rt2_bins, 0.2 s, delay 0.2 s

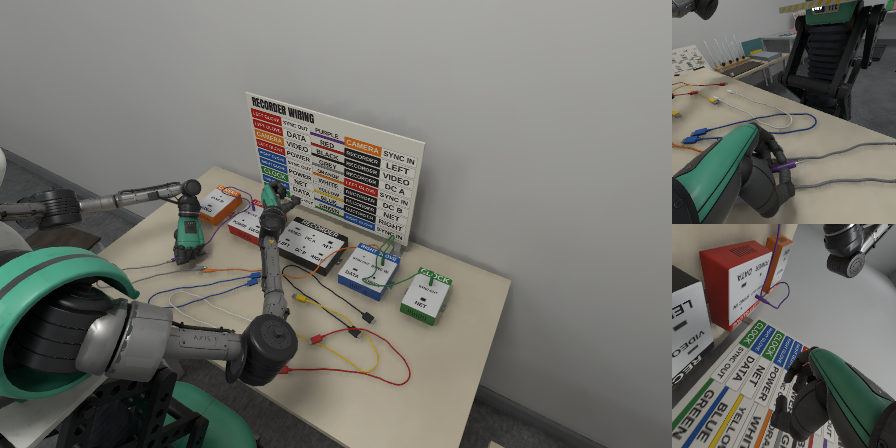R 654 -124 189, 97 -13 -18, 13 99 0, 10, tips 17 29 107, 18 65 108, 7 44 74, -10 40 66, -22 40 59. L 382 121 25, -41 26 -88, 54 84 0, 0, tips 18 -35 106, 19 -55 108, 7 -44 68, -10 -40 61, -21 -40 55. Base. Camera -30 -670 917, 61 36 -70, 49 -87 -1

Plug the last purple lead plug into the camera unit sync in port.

0 128 128 128 128 128 128 228 128 128 128 128 128 128 128 128 128 128 128 128 128 128 128 130 128 138 127 125 129 255 128 128 128 128 128 128 128 128 127 128 128 128 128 128 128 128 128 128
